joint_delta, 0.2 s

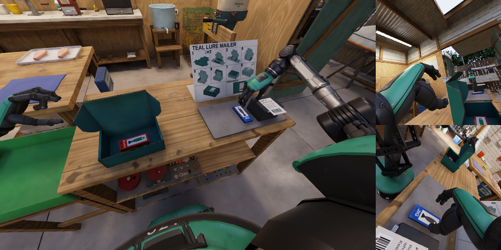R joints 54 59 -32 56 99 -104 -98, 468 -467 107, 0 1 -100, -1 100 1, 60, tips 15 9 124, 24 84 125, 7 85 125, -10 40 66, -21 39 59. L joints 35 37 -3 61 137 -91 -64, 513 275 212, -1 -94 -35, -36 33 -87, 59, tips 15 -10 124, 24 -84 126, 6 -84 125, -10 -40 66, -21 -39 60. Torso joints 286. Base. Head -18 46. Camera 111 -25 496, 60 -22 -77, -31 -95 3

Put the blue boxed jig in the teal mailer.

R513486492477486500490499t500500500i500500500m500500500r500500500l500500500 L501500500499500500500500i500500499m500500500r499500500l501500500 B500500500 E500500
